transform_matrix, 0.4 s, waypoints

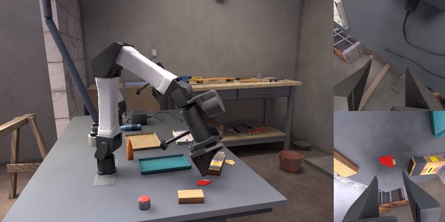R 372 -441 49, 42 -14 -90, 32 95 0, 54. L 322 344 123, 53 -32 -79, -9 90 -43, 75. Camera 176 -1145 404, 12 97 -23, 99 -13 -3
right matrix: -0.852 0.319 0.416 0.372 0.288 0.948 -0.137 -0.441 -0.438 0.003 -0.899 0.049; gripper: 0.054
left matrix: -0.846 -0.094 0.525 0.322 -0.298 0.900 -0.319 0.344 -0.443 -0.426 -0.789 0.123; gripper: 0.075

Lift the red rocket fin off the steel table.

right matrix: -0.850 0.337 0.406 0.372 0.306 0.941 -0.142 -0.440 -0.430 0.004 -0.903 0.015
